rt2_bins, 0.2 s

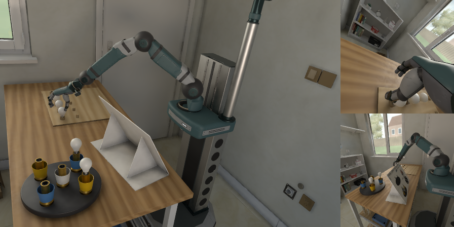R 655 -366 130, 15 -9 -98, 83 -54 18, 59, tips 15 10 125, 21 84 126, 4 83 126. Base. Camera 878 967 796, -53 -73 -44, -84 52 14

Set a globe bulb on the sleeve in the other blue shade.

0 116 98 128 127 124 117 98 128 128 128 128 128 128 128 128 128 128 128 128
